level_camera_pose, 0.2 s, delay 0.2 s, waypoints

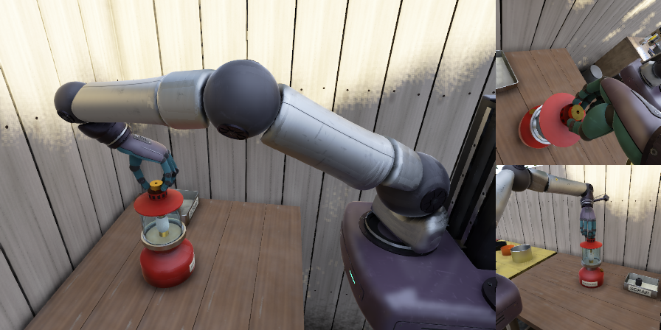R -216 364 607, 0 100 0, 91 1 40, 26, tips 17 28 124, 23 69 126, 4 69 126, -13 63 121, -28 65 110. Base. Camera 1457, 0 46 89, 100 -1 0
R446591402500600500591501540026t500500500i500500500m500500500r500500500l500500500 B500500500

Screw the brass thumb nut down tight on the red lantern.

R446591401500600500518500598039t499493500i499505500m500504500r500511500l500511500 B499500500
